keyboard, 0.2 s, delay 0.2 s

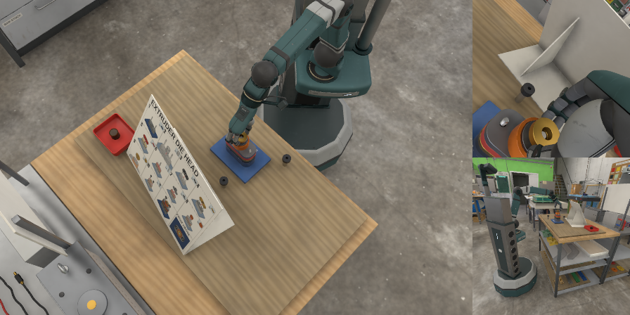R 32 1173 574, 3 100 -3, -69 0 -72, 31, tips 16 23 124, 21 69 125, 4 68 125. Base. Camera 2137, 1 92 39, 100 -1 0

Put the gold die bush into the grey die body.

> a2 x15
